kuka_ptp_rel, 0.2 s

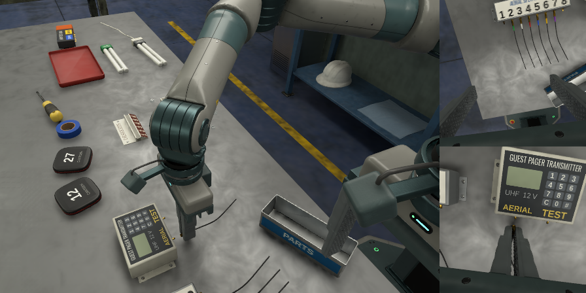R joints 100 27 -114 78 -77 73 -137, 712 -195 28, 0 0 -100, 6 -100 0, 5. L joints 105 26 -86 96 -76 98 -108, 595 94 221, 0 0 -100, 0 -100 0, 128. Torso joints 657. Camera 821 158 569, -33 -68 -66, -91 42 3

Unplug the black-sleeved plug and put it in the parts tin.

R: PTP_REL {A1 1.89, A2 0.25, A3 0.83, A4 0.22, A5 1.10, A6 2.06, A7 -0.19}
R: GRIP(0.0)
L: PTP_REL {A1 0.01, A2 0.02, A3 0.01, A4 0.07, A5 0.01, A6 0.00, A7 0.05}
